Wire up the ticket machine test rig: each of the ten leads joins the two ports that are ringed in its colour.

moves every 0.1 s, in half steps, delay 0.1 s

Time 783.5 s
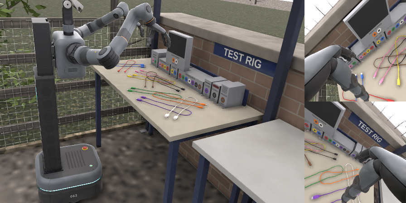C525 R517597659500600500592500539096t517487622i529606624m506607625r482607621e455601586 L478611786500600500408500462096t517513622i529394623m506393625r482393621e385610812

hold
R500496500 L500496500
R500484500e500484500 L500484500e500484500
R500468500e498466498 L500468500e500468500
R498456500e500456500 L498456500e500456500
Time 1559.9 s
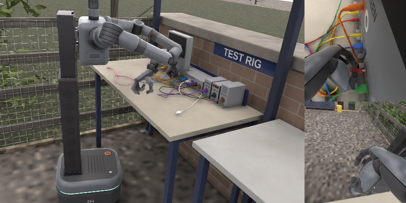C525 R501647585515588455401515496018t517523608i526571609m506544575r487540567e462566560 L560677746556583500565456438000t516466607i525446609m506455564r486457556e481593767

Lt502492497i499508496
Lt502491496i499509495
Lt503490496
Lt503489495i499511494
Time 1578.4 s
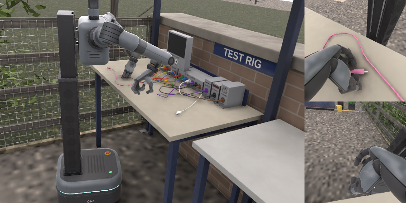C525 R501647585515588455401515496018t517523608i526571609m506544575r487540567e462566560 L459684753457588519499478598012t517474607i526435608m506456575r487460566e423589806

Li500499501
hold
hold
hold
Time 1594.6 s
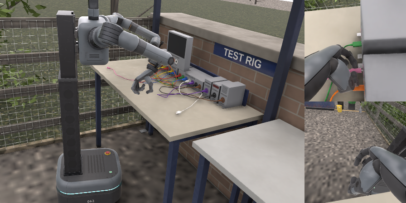C525 R501647585516588455401515496018t517523608i526571609m506544575r487540567e462566560 L525676812554584502569457442000t515465607i525445609m506455564r486457556e440588802

L509494507502500498500
L510492505
L512492503500500496500t505488495
L512494503500500496500
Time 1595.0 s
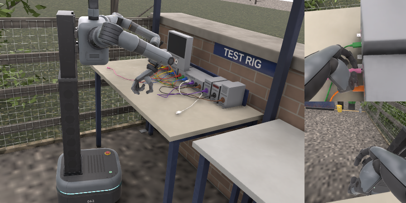C525 R501647585515588455401515496018t517523608i526571609m506544575r487540567e462566560 L525675812554584503569457442000t514465607i525445609m506455564r486457556e439588803

L512498503
L515498506
L517498506502500498500
L517496506502500496500
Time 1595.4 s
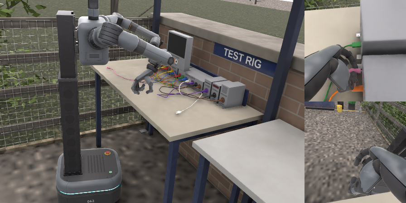C525 R501647585516588455401515496018t517523608i526571609m506544575r487540567e462566560 L526676812555584503569457442000t513464607i525445609m506455564r486457556e440588802

L519496506
L521496508
L521496508
hold
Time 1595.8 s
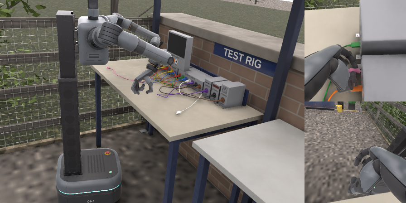C525 R501647584516588455401515496018t517523608i526571609m506544575r487540567e462566560 L527675813555583504569457442000t512463606i525445609m506455564r486457556e440588802

hold
hold
L512498503t507487494i499515490
L504498498500502498500i499516490
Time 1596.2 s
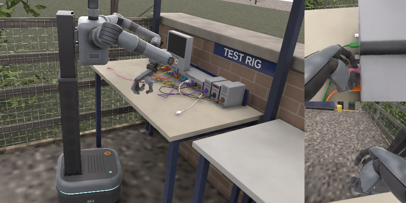C525 R501647585516588455401515496018t517523608i526571609m506544575r487540567e462566560 L527675813556583504568457442000t512463606i525445609m506455564r486457556e440588802

L500498496
L498498496
Lt506491496i499511493m500500502r500501503
Lt505499499i500500497m500500506r500503506
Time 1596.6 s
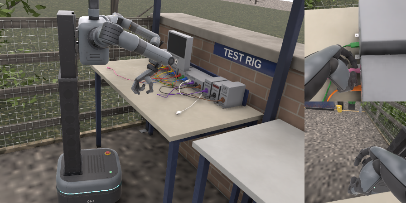C525 R501647585515588455401515496018t517523608i526571609m506544575r487540567e462566560 L527675813556583504568456441000t513463607i525445610m506455564r486457556e439588803

Lt504506501i500493499m500502509r500501506
Lt505507501i501492499m500501508r500501506
Li501494500m500500506r500500508
L498500500r500500507
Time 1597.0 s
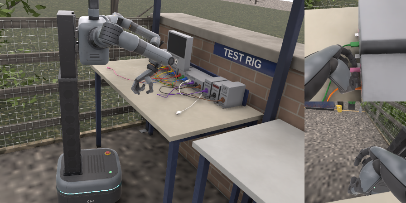C525 R501647585515588455401515496018t517523608i526571609m506544575r487540567e462566560 L527675812556582503568456441005t517469608i525438609m506457573r487460564e439587802

Lt499500500i500500501r500500505
Li500501500
hold
L500502500
Lr500500499
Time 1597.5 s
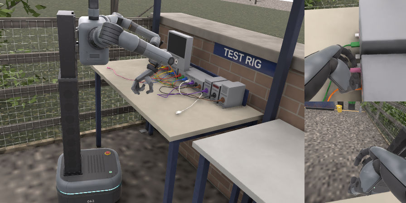C525 R501647585515588455401515496018t517523608i526571609m506544575r487540567e462566560 L527675812556582503568456441007t517470608i525437609m506456575r487460570e439587803

Lr500500498
L490502495
L483502490r500499498
L479504490
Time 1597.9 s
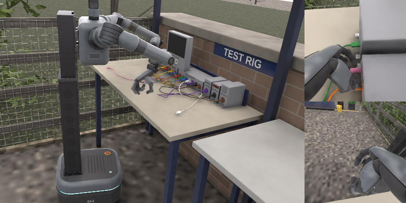C525 R501647585515588455401515496018t517523608i526571609m506544575r487540567e462566560 L525675812556583503568456441007t517470608i525437609m506456575r487460568e438587803

L481504490r500500499
L485502490
L489502493
hold
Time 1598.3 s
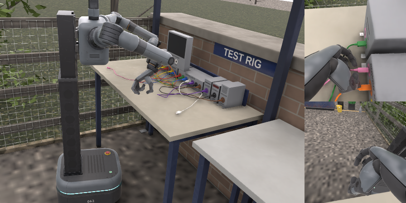C525 R501647585515588455401515496018t517523608i526571609m506544575r487540567e462566560 L522676809557582503568456441007t517470608i525437609m506456575r487460567e436586804

hold
Lt501498500i500503500
Lt500496500i499505500
Lt500496500
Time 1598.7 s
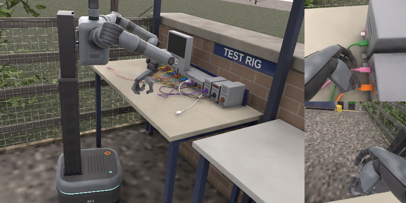C525 R501647585515588455401515496018t517523608i526571609m506544575r487540567e462566560 L521676809556582503568456441005t517469608i525439609m506456575r487460567e436586804

Lt500497500i500505500
Lt500497500i499505500
Lt500497500i499505500
Lt500497500i499505500
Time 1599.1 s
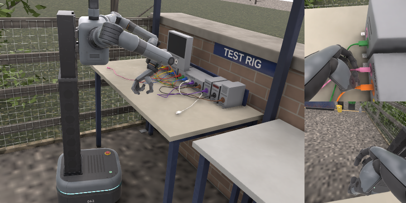C525 R501647585515588455401515496018t517523608i526571609m506544575r487540567e462566560 L521676809556582503568456441000t517464608i525446609m506456575r487460567e436586804

Lt500499500i500500499
Lt501494497i500506496m500500499r500500499
L500500500t502488494i499511493m500500497r500500497
Lt503485491i499515490
Lm500500497r500500497
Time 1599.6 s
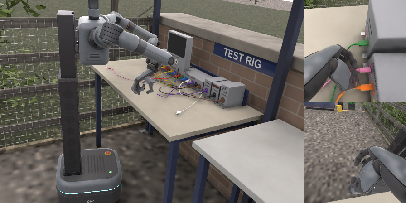C525 R501647585515588455401515496018t517523608i526571609m506544575r487540567e462566560 L521676809556582503568456441000t517462607i524448608m506456573r487460565e436586804

Lt502490495i499510494m500500497r500500497
Lt502493497i499508496m500500497r500500497
Lt502495498i500505497m500500497r500500497
L504498500m500500497r500500497
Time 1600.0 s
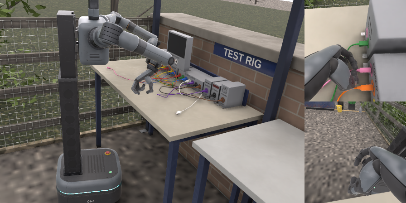C525 R501647585515588455401515496018t517523608i526571609m506544575r487540567e462566560 L521676809556582503568456441000t517461607i524449608m506456569r487460561e435586804

L508498503i500506497m500500497
L512498503t502494497i499507496m500500497r500499498
L513496505t502492496i499508495m500500497r500499498
L515498506t503491496i499510494e511494495
